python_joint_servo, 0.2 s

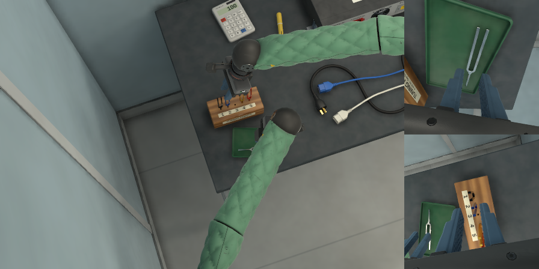R joints -37 132 31 96 -51 56 -21, 836 -403 174, 24 23 -94, 69 -72 0, 24. L joints 95 -6 -91 86 77 -99 119, 691 -329 50, 30 16 -94, -46 89 0, 23. Torso joints 514. Camera 475 179 1757, 22 -26 -94, -89 -45 -8
right.servo_j([-0.647, 2.310, 0.538, 1.677, -0.895, 0.970, -0.361])
right.gripper.move(0.024)
left.servo_j([1.653, -0.113, -1.580, 1.500, 1.343, -1.723, 2.069])
left.gripper.move(0.023)
torso.move(0.514)

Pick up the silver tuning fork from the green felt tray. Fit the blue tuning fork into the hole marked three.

right.servo_j([-0.667, 2.307, 0.529, 1.688, -0.911, 0.938, -0.357])
left.servo_j([1.636, -0.107, -1.604, 1.497, 1.324, -1.698, 2.066])
torso.move(0.516)
